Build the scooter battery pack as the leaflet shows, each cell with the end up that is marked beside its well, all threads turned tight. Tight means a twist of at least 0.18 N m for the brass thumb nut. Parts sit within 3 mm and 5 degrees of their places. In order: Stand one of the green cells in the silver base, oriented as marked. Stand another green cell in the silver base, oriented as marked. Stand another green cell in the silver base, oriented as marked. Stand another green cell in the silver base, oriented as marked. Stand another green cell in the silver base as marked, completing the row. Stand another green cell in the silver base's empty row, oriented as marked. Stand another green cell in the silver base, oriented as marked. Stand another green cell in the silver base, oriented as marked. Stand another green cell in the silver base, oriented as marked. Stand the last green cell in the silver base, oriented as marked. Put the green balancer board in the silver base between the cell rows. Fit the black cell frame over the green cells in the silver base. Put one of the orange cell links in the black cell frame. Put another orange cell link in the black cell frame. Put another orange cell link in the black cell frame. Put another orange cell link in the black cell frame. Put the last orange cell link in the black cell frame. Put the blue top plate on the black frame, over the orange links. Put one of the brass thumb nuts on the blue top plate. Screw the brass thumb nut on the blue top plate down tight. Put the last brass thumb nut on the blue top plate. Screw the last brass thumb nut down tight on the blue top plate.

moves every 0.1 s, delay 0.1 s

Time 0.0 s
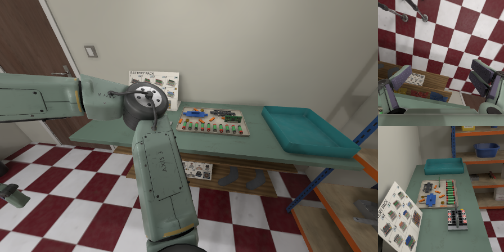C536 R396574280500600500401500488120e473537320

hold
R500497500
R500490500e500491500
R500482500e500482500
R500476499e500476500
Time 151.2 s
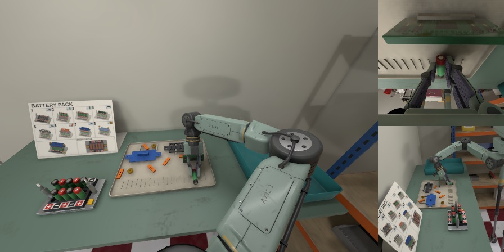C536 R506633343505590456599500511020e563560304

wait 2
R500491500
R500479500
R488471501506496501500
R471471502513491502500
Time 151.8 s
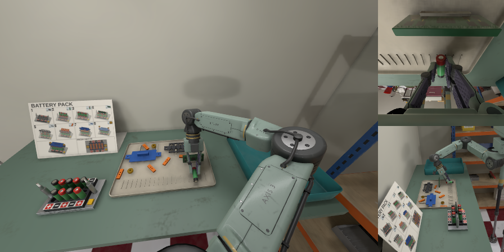C536 R506627343505590457599500511020e562558303

R455480502519487503500
R447491502521486505500e493496506
R442496502523484508500e495513511
R441497502523484510500e494514512
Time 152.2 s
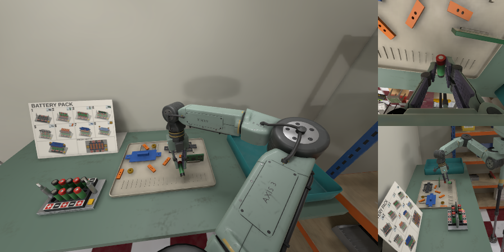C536 R487620344505599485595499530020e559551304

R441497503523484511500e492508511
R440497503523483512500e490505512
R441497502522483513500
R441497502521483515500
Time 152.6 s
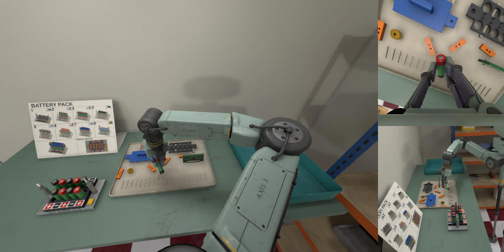C536 R462619345490598517585499552020e556555309

R439496502520483517500
R440496502519484518500
R441496502518484519500
R440496501518483520500
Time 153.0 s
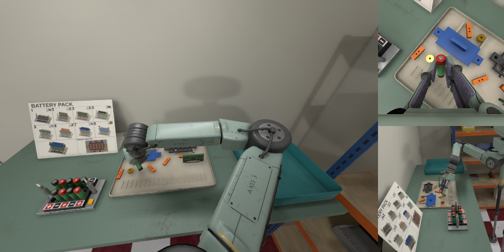C536 R437617346462585538571500571020e551560315

R441496500516483520500
R440496500515483521500
R444502501513485521500
R448511501511486521500
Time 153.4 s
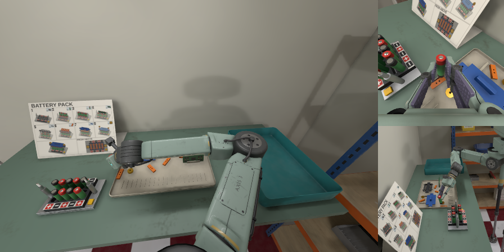C536 R412615346432560541552500586020e546575322

R463520500508489515500
R482524499504494508500e494540497
R494519499e498521497
R499509500
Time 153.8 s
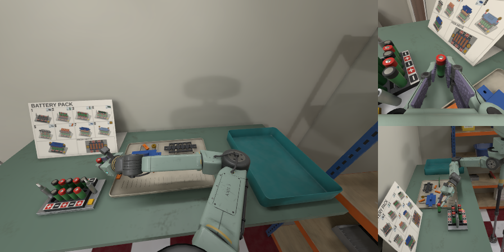C536 R400623346417543536540500592020e540597323

hold
hold
R500503501
R500506501
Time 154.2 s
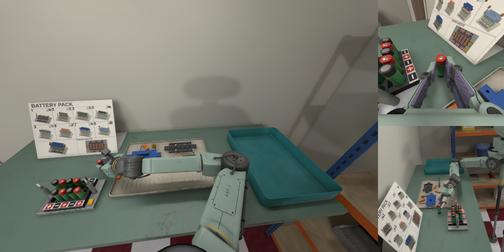C536 R399624346417543536540500591020e540599323

R500507500499500499500
R500506500
hold
hold
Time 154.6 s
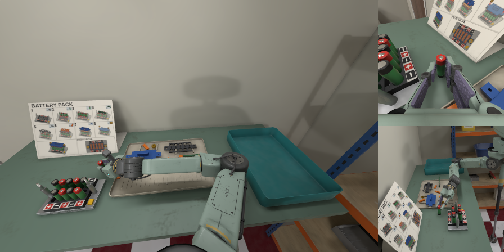C536 R399627346418544536540501591020e540600323

R500500500
hold
R500500500500500500516
hold
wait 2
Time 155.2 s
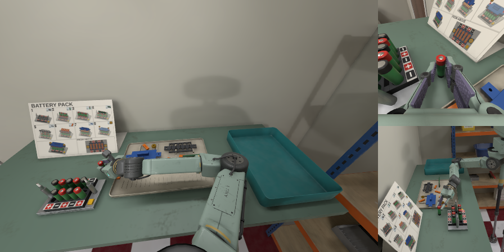C536 R399627346418544536540500591024e540601323

hold
hold
R500500500500500499500
R499500501498500495500
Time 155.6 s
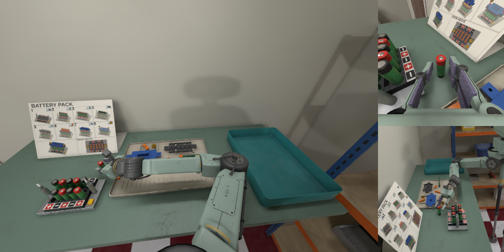C536 R399627346418544536540500591036e540601323

R498499501495500490500
R497498501493500484500
R497498501491500479500e467430516
R497496502490500476500
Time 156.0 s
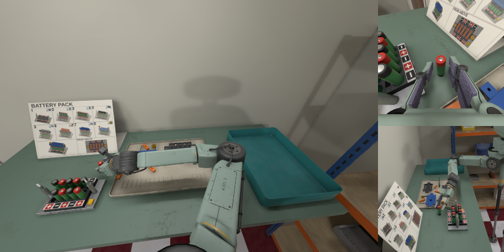C536 R399627347425557533541500591036e535587327

R497495502489500476500
R497495501489500476500
R497496500489500476500
R497496500489500476500
